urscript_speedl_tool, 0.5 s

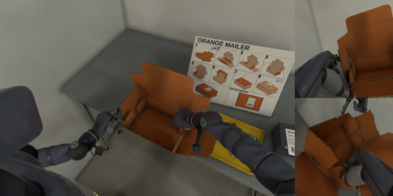R 100 762 449, 14 93 33, -91 -2 41, 0, tips 17 40 123, 21 54 126, 3 48 124, -12 43 120, -28 49 109. L -167 728 472, 62 64 46, -12 66 -74, 67, tips 15 7 124, 15 -105 124, 6 -44 75, -10 -40 66, -21 -39 60. Base. Camera 1675, -6 78 63, 100 7 0

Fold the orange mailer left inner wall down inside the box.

speedl(in_tool([0.001, -0.001, 0.000, 0.00, 0.00, 0.00]), a=5) # right
rq_move(255) # right
set_thumb([0.000, 0.000, 0.000]) # right
set_index([0.000, 0.000, 0.000]) # right
set_middle([0.000, 0.000, 0.000]) # right
set_ring([0.000, 0.000, 0.000]) # right
set_little([0.000, 0.000, 0.000]) # right
speedl(in_tool([0.011, -0.032, 0.036, -0.14, 0.06, 0.00]), a=5) # left
rq_move(78) # left
set_thumb([0.000, 0.000, 0.000]) # left
set_index([-0.002, 0.000, 0.002]) # left
set_middle([0.000, 0.000, 0.000]) # left
set_ring([0.000, 0.000, 0.000]) # left
set_little([0.000, 0.000, 0.000]) # left
set_base([0.000, 0.000, 0.000])
